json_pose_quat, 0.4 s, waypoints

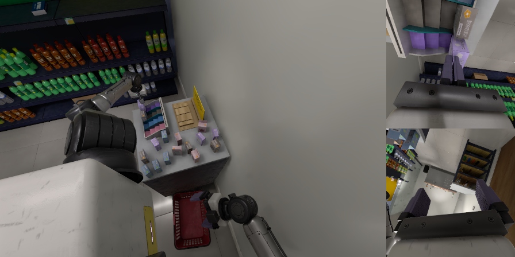R 210 72 241, -71 19 -68, 18 -88 -44, 94. L 32 763 146, 0 -1 -100, -100 -1 0, 1. Base. Head 74 60. Camera 178 64 895, 13 48 -87, 96 -27 0
{"right": {"position": [0.210, 0.072, 0.241], "rotation": [0.174, -0.899, -0.173, 0.363], "gripper": 0.094}, "left": {"position": [0.032, 0.763, 0.146], "rotation": [0.004, 0.711, -0.703, 0.002], "gripper": 0.001}, "base": [0.000, 0.000, 0.000], "head": [1.299, 1.052]}

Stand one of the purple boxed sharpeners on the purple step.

{"left": {"position": [0.030, 0.763, 0.108], "rotation": [0.002, 0.710, -0.704, 0.001]}}
